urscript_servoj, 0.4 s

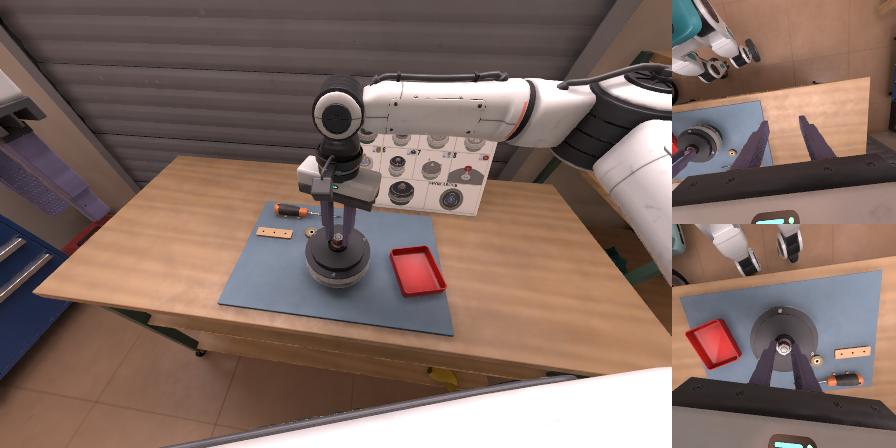R joints 96 23 -93 98 96 -89 -73, 436 -57 137, 0 0 -100, 52 85 0, 28. L joints 112 60 -85 101 106 -111 -151, 420 320 291, 0 0 -100, 27 96 0, 56. Torso joints 386. Base. Head -8 49. Camera 147 -11 512, 65 -9 -75, -14 -99 0
servoj([1.6795, 0.3965, -1.6218, 1.7146, 1.6737, -1.5483, -1.2811]) # right
rq_move(199) # right
servoj([1.9502, 1.0515, -1.4762, 1.7666, 1.8490, -1.9433, -2.6381]) # left
rq_move(144) # left
set_torso([0.386])
set_base([0.000, 0.000, 0.0000])
set_head([-0.1428, 0.8547])

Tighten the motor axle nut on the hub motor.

servoj([1.6687, 0.3981, -1.5985, 1.7200, 1.6591, -1.5657, -2.2036]) # right
servoj([1.9546, 1.0487, -1.4744, 1.7614, 1.8517, -1.9491, -2.6387]) # left
set_torso([0.383])
